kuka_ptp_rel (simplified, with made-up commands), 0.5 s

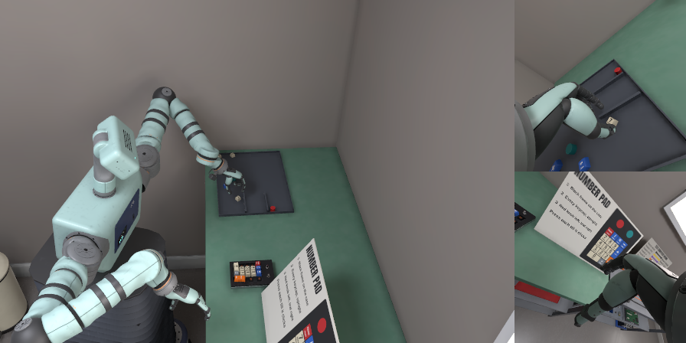R joints 78 104 -43 136 -120 89 -147, 420 -282 224, 0 0 -100, 100 0 0, 81, tips 13 -10 103, 18 89 104, 3 90 105. L joints 89 121 -104 143 -155 56 -98, 381 397 59, 9 -11 -99, -89 -46 -3, 22, tips 13 -15 105, 13 -63 106, 6 -37 62. Torso joints 200. Camera 723 -985 1331, -14 76 -63, 98 21 3

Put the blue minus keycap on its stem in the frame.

R: PTP_REL {A1 -0.10, A2 -0.33, A3 -0.19, A4 -0.21, A5 -0.30, A6 0.04, A7 -0.03}
L: PTP_REL {A1 -2.41, A2 16.93, A3 -7.56, A4 -2.33, A5 3.45, A6 -17.81, A7 -3.19}
L: GRIP(22.0)
